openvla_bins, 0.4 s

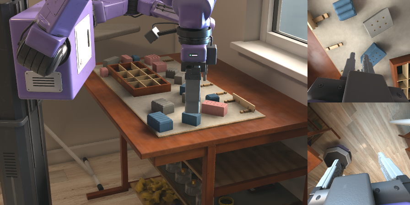R 82 -10 987, 1 93 37, -8 37 -93, 94. L 185 -101 1841, 0 93 38, -99 -5 11, 20. Base. Camera 679, -1 -93 -37

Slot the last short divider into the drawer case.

128 128 128 128 128 128 255 193 149 80 127 71 105 55 128 128 128
